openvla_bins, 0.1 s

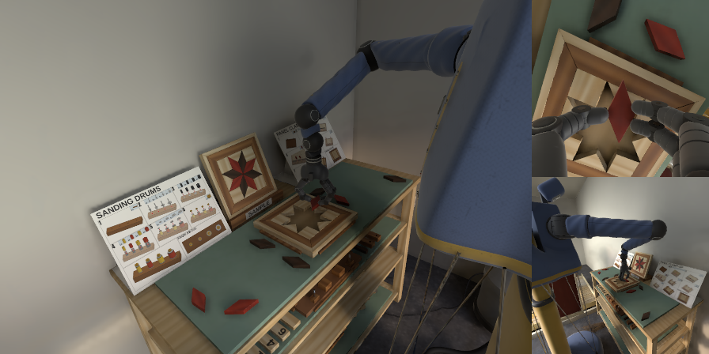R 203 101 1275, 11 88 46, 91 10 -40, 32, tips 0 -29 159, 15 25 160, -15 26 161. Camera 773, -10 -88 -46

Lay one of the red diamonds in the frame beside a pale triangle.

122 132 129 128 126 127 29 128 128 128 128 128 128 128 128 128
